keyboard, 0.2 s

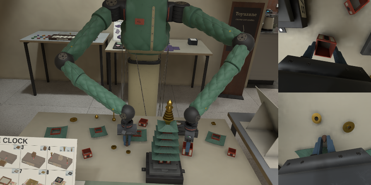R -48 869 1094, 0 100 0, -100 0 -7, 15. L 298 842 1041, 0 100 0, 23 0 97, 56. Base. Camera 889, 1 44 90, 100 -3 0

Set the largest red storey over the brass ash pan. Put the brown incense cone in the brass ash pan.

R> x5 L> x12
